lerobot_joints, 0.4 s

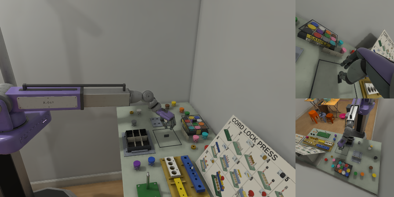R joints -23 85 216 -27 -49 41, 824 266 884, 11 -2 -99, 99 -12 11, 14, tips 15 33 122, 24 62 123, 6 62 123, -8 31 78, -18 33 70. Torso joints 632. Base. Camera 823 -731 1539, -11 90 -43, 99 13 1
{"j1.pos": -22.7, "j2.pos": 85.1, "j3.pos": 215.8, "j4.pos": -27.0, "j5.pos": -48.9, "j6.pos": 40.7, "grip.pos": 15, "thumb_x.pos": 14.7, "thumb_y.pos": 33.1, "thumb_z.pos": 122.2, "index_x.pos": 23.8, "index_y.pos": 62.3, "index_z.pos": 122.8, "middle_x.pos": 6.4, "middle_y.pos": 62.4, "middle_z.pos": 123.0, "ring_x.pos": -8.4, "ring_y.pos": 31.0, "ring_z.pos": 77.9, "little_x.pos": -18.4, "little_y.pos": 32.6, "little_z.pos": 69.9, "t1.pos": 632.0, "forward.pos": 0.0, "left.pos": 0.0, "turn_left.pos": 0.0}

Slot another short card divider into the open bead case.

{"j1.pos": -19.3, "j2.pos": 84.8, "j3.pos": 279.4, "j4.pos": -8.7, "j5.pos": -41.4, "j6.pos": 12.4, "grip.pos": 15, "thumb_x.pos": 14.9, "thumb_y.pos": 33.1, "thumb_z.pos": 122.3, "index_x.pos": 23.8, "index_y.pos": 62.3, "index_z.pos": 122.8, "middle_x.pos": 6.0, "middle_y.pos": 62.2, "middle_z.pos": 122.1, "ring_x.pos": -8.3, "ring_y.pos": 31.1, "ring_z.pos": 76.9, "little_x.pos": -18.2, "little_y.pos": 32.7, "little_z.pos": 70.4, "t1.pos": 632.0, "forward.pos": 0.0, "left.pos": 0.0, "turn_left.pos": 0.0}
